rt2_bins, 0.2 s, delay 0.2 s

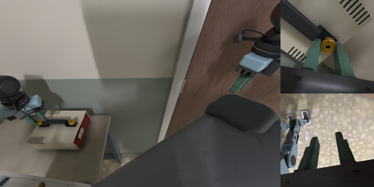R 198 -468 311, 0 0 -100, 0 -100 0, 30. L 590 206 119, 0 0 -100, 0 100 0, 25. Base. Camera 121 -41 565, 61 -36 -70, -51 -86 0

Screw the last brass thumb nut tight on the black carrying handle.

0 128 128 128 128 128 128 185 128 129 128 128 128 184 162 128 128 128
